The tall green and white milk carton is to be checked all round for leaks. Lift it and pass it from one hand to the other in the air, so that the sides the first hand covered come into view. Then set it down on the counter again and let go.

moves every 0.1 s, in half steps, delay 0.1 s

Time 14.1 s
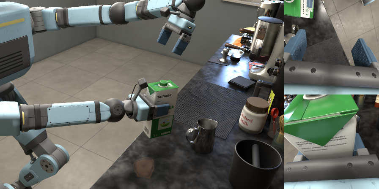C529 R528629458589509545545500411059e394611400 L530588492462591481455500590094e482579569

R499552499
R497532500
R499518501
R499508501
R499504501
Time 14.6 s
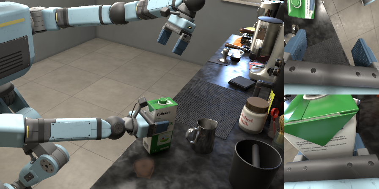C529 R528643457589509545545500411059e395620403 L530588491462591481455500590094e482579569

hold
hold
hold
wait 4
R501498501500500500535
hold
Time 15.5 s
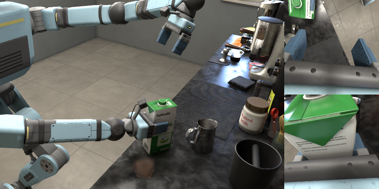C529 R528644458589509545545500411059e395621403 L530588492462591481455500590094e482579569

hold
hold
hold
R499502499
R489500494
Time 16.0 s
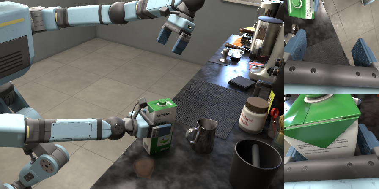C529 R529644458589509545545500411094e395620403 L529588492462591481455500590094e482579569

R470496484
R448488474
R431480465
R424476463
R426468464
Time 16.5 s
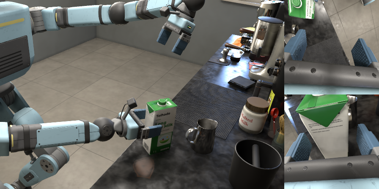C529 R518641452589509544545500410094e385624393 L530588492462591481455500590094e482579569

R431466468
R439464471
R450468477
R464474484
R479484489
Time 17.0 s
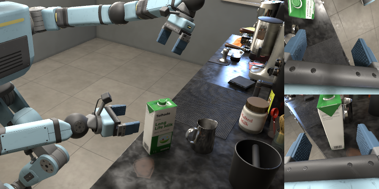C529 R500632443589509544545500410094e368624380 L529587492462591481455500590094e482579569

R493492495
hold
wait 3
R500500500
R500502500
hold
